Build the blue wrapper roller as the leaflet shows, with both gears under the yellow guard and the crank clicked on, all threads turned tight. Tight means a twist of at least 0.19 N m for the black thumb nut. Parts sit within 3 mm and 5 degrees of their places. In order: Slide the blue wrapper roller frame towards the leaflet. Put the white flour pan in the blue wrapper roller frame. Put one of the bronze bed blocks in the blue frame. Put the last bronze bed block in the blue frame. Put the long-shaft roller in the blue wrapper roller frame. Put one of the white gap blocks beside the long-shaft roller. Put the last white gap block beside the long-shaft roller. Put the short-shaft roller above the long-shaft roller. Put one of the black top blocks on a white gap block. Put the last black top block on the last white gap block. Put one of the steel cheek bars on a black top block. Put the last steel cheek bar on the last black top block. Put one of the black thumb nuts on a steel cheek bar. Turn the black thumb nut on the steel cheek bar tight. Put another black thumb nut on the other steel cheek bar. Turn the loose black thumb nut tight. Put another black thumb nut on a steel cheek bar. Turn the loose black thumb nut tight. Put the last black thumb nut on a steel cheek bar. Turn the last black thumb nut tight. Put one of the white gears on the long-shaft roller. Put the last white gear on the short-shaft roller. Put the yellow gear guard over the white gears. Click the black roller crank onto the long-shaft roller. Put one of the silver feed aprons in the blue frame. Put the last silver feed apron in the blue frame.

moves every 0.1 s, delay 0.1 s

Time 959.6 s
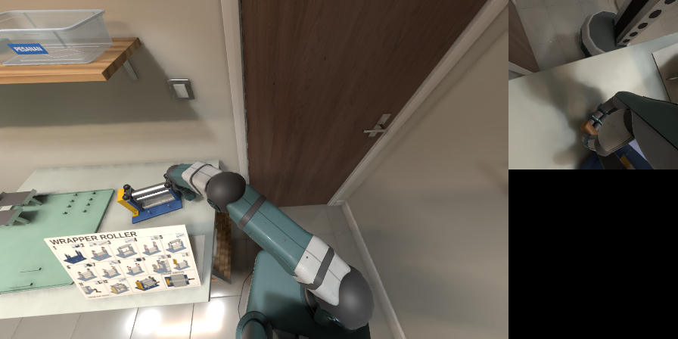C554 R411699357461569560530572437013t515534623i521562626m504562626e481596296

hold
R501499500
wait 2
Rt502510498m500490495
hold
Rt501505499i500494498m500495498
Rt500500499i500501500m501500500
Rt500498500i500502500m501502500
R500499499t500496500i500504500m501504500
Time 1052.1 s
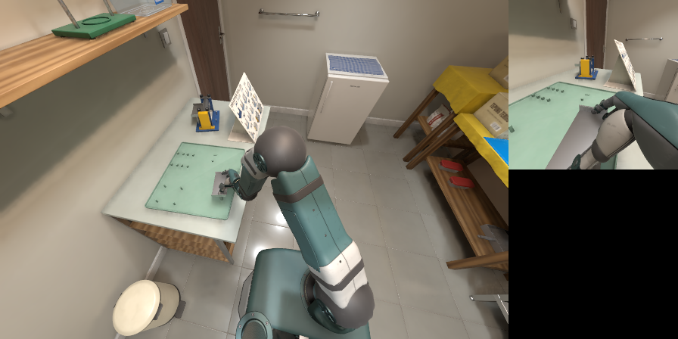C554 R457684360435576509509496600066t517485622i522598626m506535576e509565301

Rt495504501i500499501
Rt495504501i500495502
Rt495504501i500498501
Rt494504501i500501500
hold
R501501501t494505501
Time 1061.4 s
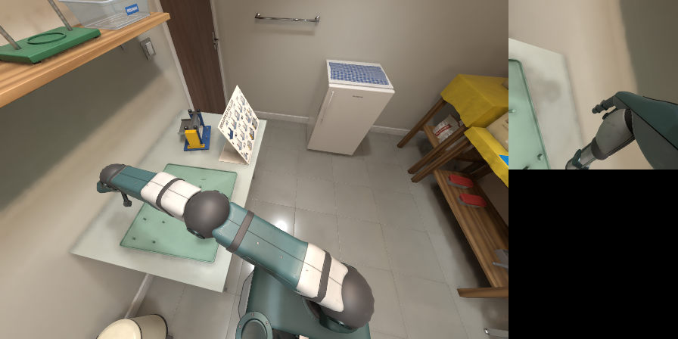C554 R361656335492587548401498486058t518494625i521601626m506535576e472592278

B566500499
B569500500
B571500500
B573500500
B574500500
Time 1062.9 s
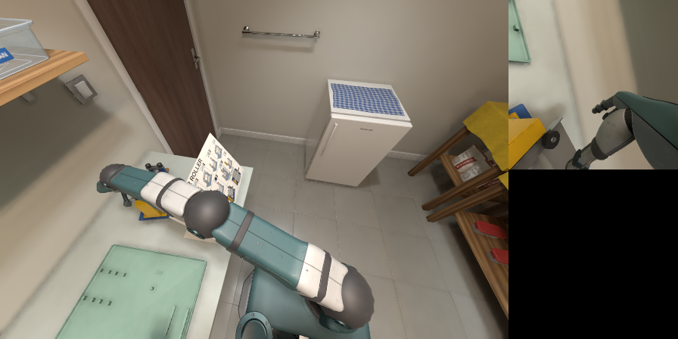C554 R361656335492587548401498486058t518494625i521601626m506535576e472592277

B575500500
B573500500
B571500500
B569500499
B567500500
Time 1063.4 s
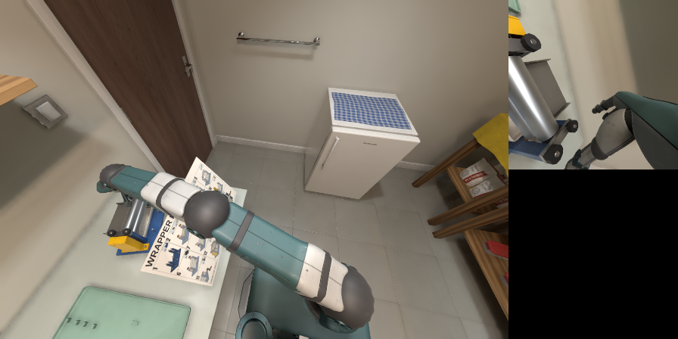C554 R361656335492587548401498486058t518494625i521601626m506535576e472592277

B564500500
B561500500
B558500500
B555500500
B551500500
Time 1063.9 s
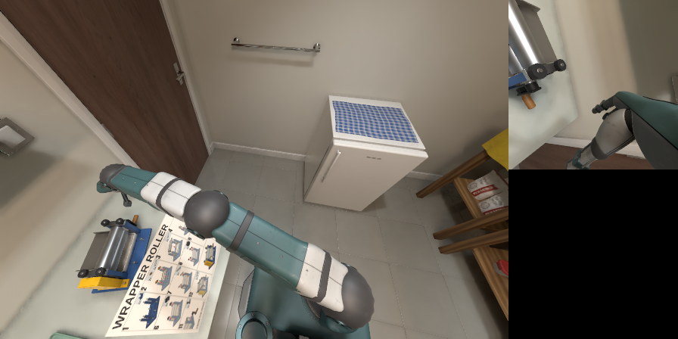C554 R361656335492587548401498486058t518494625i521601626m506535576e472592278

B547500499
Rt500499500 B543500500
B539500500
B535500500
B530500500
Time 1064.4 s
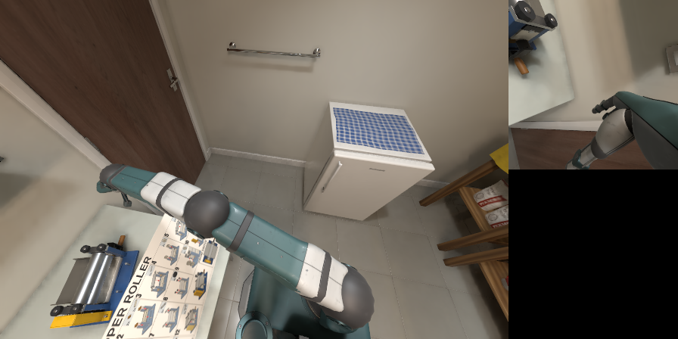C554 R361656335492587548401498486059t518493625i521601626m506535576e472592279

B526500500
B521500500
B517500500
B512500500
B507500500
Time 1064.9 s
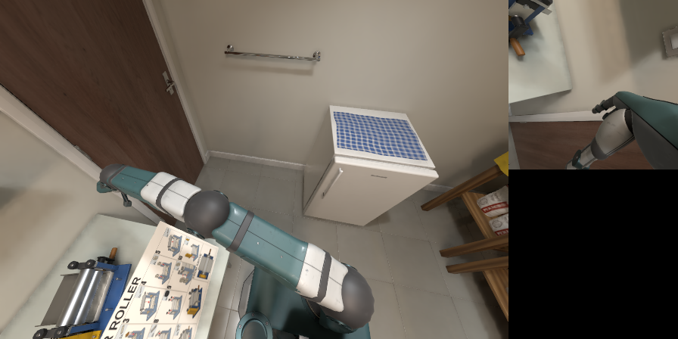C554 R361656335492587548401498486059t518493625i521601626m506535576e473592280

hold
B501500504
B500500512
B500500521
R500499499 B500500529
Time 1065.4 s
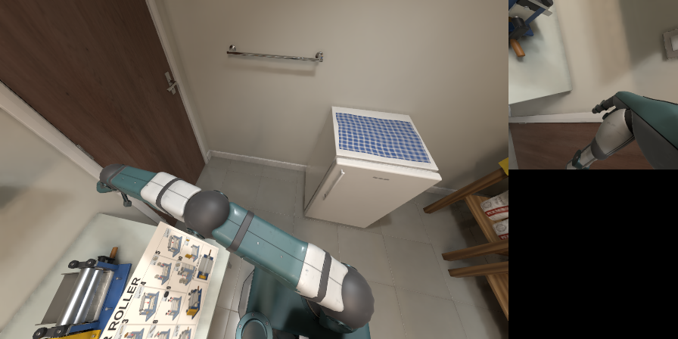C554 R361656335492587548401498486059t518493625i521601626m506535576e473592281

R500499498 B500500537
B500500544
R500500499 B500500551
B500500558
B500500564
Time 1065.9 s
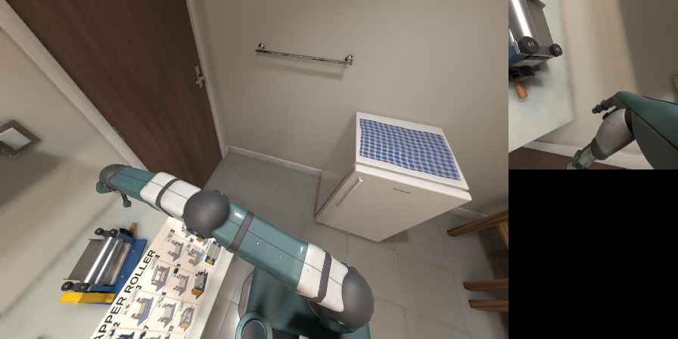C554 R361656335491587548401498486059t518493625i521601626m506535576e474592282

R500500499 B500500569
B500500574
B500500578
R500499499 B500500581
B500500584
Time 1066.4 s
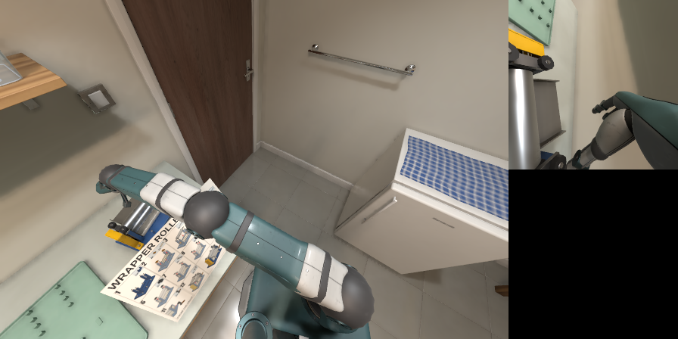C554 R361656334491587548401498486059t518493625i521601626m506535576e474592283

B500500586
B500500587
B500500587
B500500587
B500500585
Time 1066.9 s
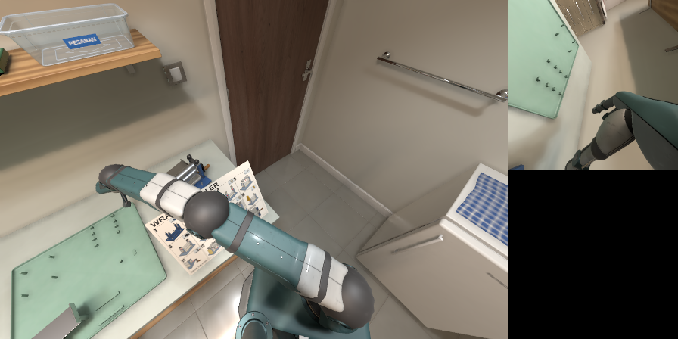C554 R361656334491587548401498486059t518493625i521601626m506535576e474592283

B500500583
B500500581
B500500577
R500500500 B500500572
B500500567
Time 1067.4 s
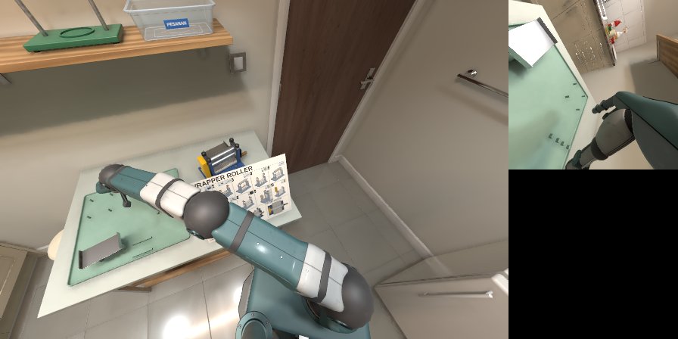C554 R361656334491587548401498486059t518493625i521601626m506535576e474592282

B500500561
B500500555
R501499500 B500500548
B500500541
B500500533
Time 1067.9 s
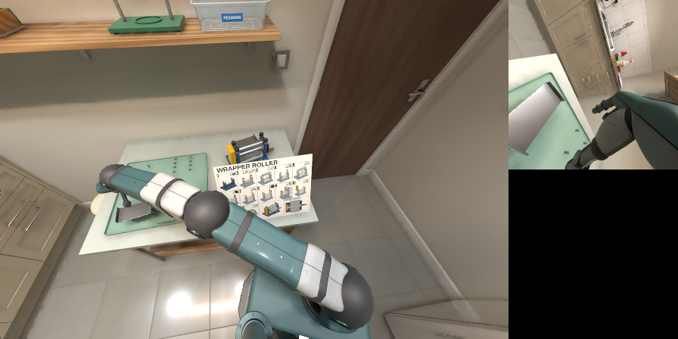C554 R361656335491587548401498486059t518493625i521601626m506535576e473592282

R500500500 B500500525
R500500501 B499500517
R501500502 B500500509
hold
hold
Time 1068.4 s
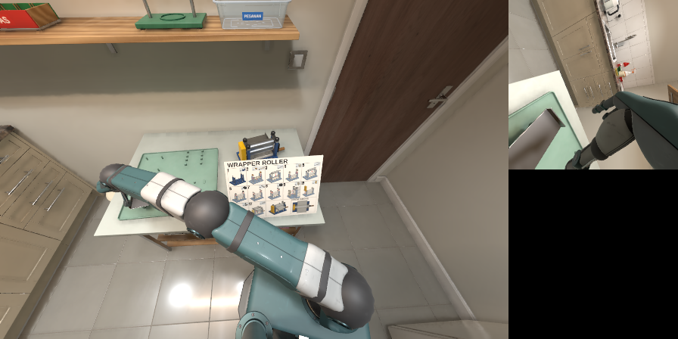C554 R361656335492587549401498486059t518493625i521601626m506535576e473592281

hold
hold
R509517502501500500500
R519535505
R523543505502501500500
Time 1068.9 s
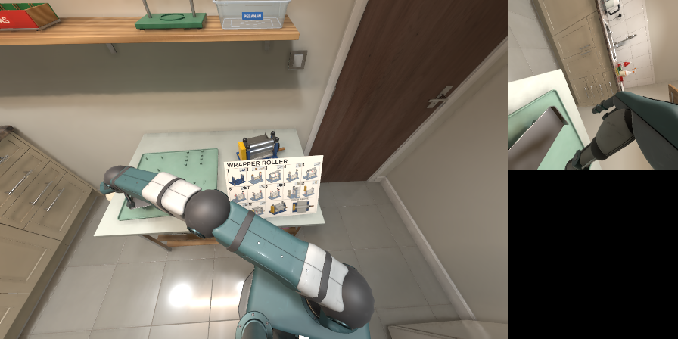C554 R364661336492587549401498486059t518493625i521601626m506535576e473591281

R520538504
R513524503501500500500
hold
hold
R500499500500500500500
